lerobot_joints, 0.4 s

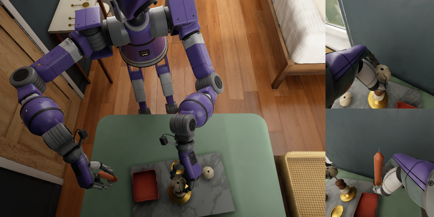R joints 119 59 -91 91 -93 44 -124, 630 -208 1076, 9 56 -82, 99 -16 -1, 12, tips 15 28 124, 16 65 125, 7 45 62, -11 43 56. L joints 82 13 -40 84 19 -79 82, 690 25 1028, 30 -50 -81, -86 -52 0, 29, tips 15 -16 124, 15 -77 125, 6 -44 63, -10 -42 56. Torso joints 436. Base. Camera 813 16 1828, -48 1 -88, 19 98 -9
{"right_j1.pos": 119.4, "right_j2.pos": 58.6, "right_j3.pos": -90.5, "right_j4.pos": 91.3, "right_j5.pos": -92.8, "right_j6.pos": 44.2, "right_j7.pos": -124.0, "right_grip.pos": 12, "right_thumb_x.pos": 15.4, "right_thumb_y.pos": 28.1, "right_thumb_z.pos": 124.3, "right_index_x.pos": 15.9, "right_index_y.pos": 64.9, "right_index_z.pos": 125.3, "right_middle_x.pos": 6.6, "right_middle_y.pos": 45.1, "right_middle_z.pos": 62.4, "right_ring_x.pos": -10.7, "right_ring_y.pos": 42.6, "right_ring_z.pos": 55.7, "left_j1.pos": 82.1, "left_j2.pos": 12.6, "left_j3.pos": -39.8, "left_j4.pos": 83.7, "left_j5.pos": 18.6, "left_j6.pos": -78.5, "left_j7.pos": 82.3, "left_grip.pos": 30, "left_thumb_x.pos": 14.7, "left_thumb_y.pos": -16.1, "left_thumb_z.pos": 124.4, "left_index_x.pos": 15.3, "left_index_y.pos": -76.8, "left_index_z.pos": 125.1, "left_middle_x.pos": 6.1, "left_middle_y.pos": -43.7, "left_middle_z.pos": 63.4, "left_ring_x.pos": -10.1, "left_ring_y.pos": -42.2, "left_ring_z.pos": 55.9, "t1.pos": 436.0, "forward.pos": 0.0, "left.pos": 0.0, "turn_left.pos": 0.0}

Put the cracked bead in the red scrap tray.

{"right_j1.pos": 119.5, "right_j2.pos": 58.7, "right_j3.pos": -90.5, "right_j4.pos": 91.2, "right_j5.pos": -92.7, "right_j6.pos": 44.3, "right_j7.pos": -124.1, "right_grip.pos": 0, "right_thumb_x.pos": 17.9, "right_thumb_y.pos": 50.9, "right_thumb_z.pos": 116.4, "right_index_x.pos": 19.3, "right_index_y.pos": 42.4, "right_index_z.pos": 117.3, "right_middle_x.pos": 6.6, "right_middle_y.pos": 45.1, "right_middle_z.pos": 62.4, "right_ring_x.pos": -10.8, "right_ring_y.pos": 42.7, "right_ring_z.pos": 55.6, "left_j1.pos": 86.4, "left_j2.pos": 10.9, "left_j3.pos": -40.0, "left_j4.pos": 84.2, "left_j5.pos": 20.8, "left_j6.pos": -82.8, "left_j7.pos": 81.9, "left_grip.pos": 15, "left_thumb_x.pos": 15.9, "left_thumb_y.pos": -33.9, "left_thumb_z.pos": 121.4, "left_index_x.pos": 17.0, "left_index_y.pos": -59.3, "left_index_z.pos": 122.1, "left_middle_x.pos": 6.1, "left_middle_y.pos": -44.7, "left_middle_z.pos": 62.3, "left_ring_x.pos": -10.1, "left_ring_y.pos": -42.8, "left_ring_z.pos": 55.3, "t1.pos": 435.8, "forward.pos": 0.0, "left.pos": 0.0, "turn_left.pos": 0.0}
